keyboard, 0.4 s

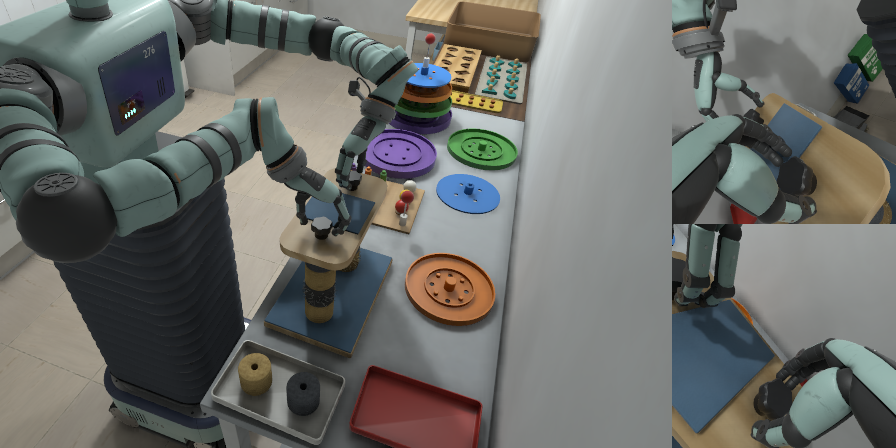R -4 524 585, -1 100 1, 97 1 -25, 44, tips 13 11 104, 18 68 105, 3 68 105. L 54 522 723, 0 100 0, 53 0 85, 44, tips 12 -11 104, 18 -68 105, 3 -67 105. Base. Camera 787, 3 67 74, 100 -4 0

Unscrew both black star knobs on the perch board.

R> r1 s1 e38 x11 thumb 0 7 0 index 0 -8 0 middle 0 -7 0 L> e39 x12 thumb 0 -7 0 index 0 8 0 middle 0 7 0
